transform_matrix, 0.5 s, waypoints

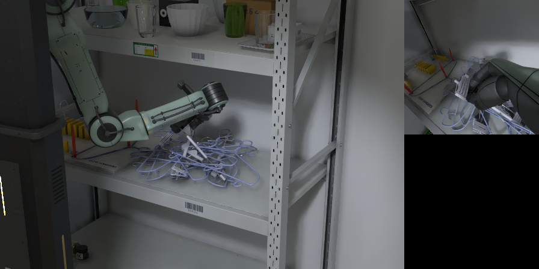R 492 -135 187, -11 67 -73, 99 14 -2, 0, tips 20 54 146, 31 62 149, 8 62 149, -14 52 67. Base. Camera -1274 -1101 901, 84 41 -35, 44 -90 -1
matrix: -0.085 0.990 -0.110 0.492 0.727 0.137 0.673 -0.135 0.681 -0.023 -0.732 0.187; gripper: 0.000; thumb: 0.020 0.054 0.146; index: 0.031 0.062 0.149; middle: 0.008 0.062 0.149; ring: -0.014 0.052 0.067
base: 0.000 0.000 0.000

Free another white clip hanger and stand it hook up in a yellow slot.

matrix: -0.120 0.985 -0.122 0.487 0.734 0.170 0.657 -0.139 0.668 -0.010 -0.744 0.187; thumb: 0.020 0.060 0.144; index: 0.029 0.058 0.147; middle: 0.007 0.057 0.147
